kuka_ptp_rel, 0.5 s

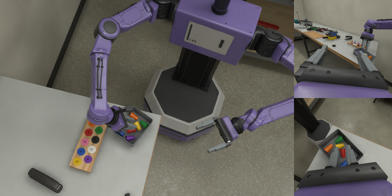R joints 103 35 65 62 -1 -104 97, 572 -175 87, -31 55 -78, 76 63 15, 23. L joints 107 71 59 124 113 -14 -22, 551 125 175, 68 -73 -7, -73 -68 -5, 94. Torso joints 644. Camera 1102 -16 1530, -42 -9 -90, -35 93 7

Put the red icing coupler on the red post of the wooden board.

R: PTP_REL {A1 -0.43, A2 -0.51, A3 -0.12, A4 -0.78, A5 0.33, A6 -0.25, A7 -0.70}
L: PTP_REL {A1 -0.14, A2 -0.04, A3 0.11, A4 -0.12, A5 -0.30, A6 0.03, A7 0.29}
